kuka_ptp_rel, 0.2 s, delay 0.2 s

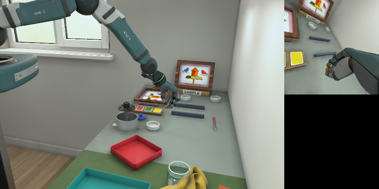R joints -16 67 75 2 0, 716 207 89, -1 0 -100, 96 28 -1, 9, tips 15 35 124, 25 59 126, 6 58 124. Torso joints 771. Base. Camera 526 -803 507, 6 94 -34, 100 -6 0

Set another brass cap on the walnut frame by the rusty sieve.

PTP_REL {A1 -0.48, A2 2.74, A3 -6.33, A4 3.62, A5 -0.11}
GRIP(0.0)
